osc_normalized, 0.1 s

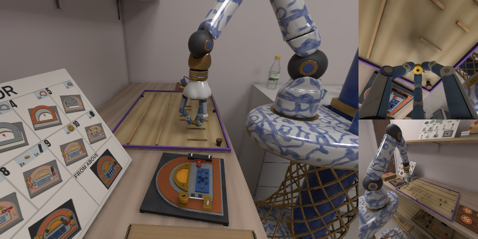R 428 75 67, 2 -2 -100, -100 -4 -2, 17, tips 0 -17 146, 14 8 146, -14 8 145. Base. Camera 451 669 348, 5 -90 -42, -100 -6 1

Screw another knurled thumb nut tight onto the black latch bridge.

[-0.042, 0.173, -0.002, -0.006, -0.007, 0.182, 0.97, 0.000, 0.000, 0.000, 0.000, 0.000, 0.000, 0.000, 0.000, 0.000, 0.000, 0.000, 0.000]
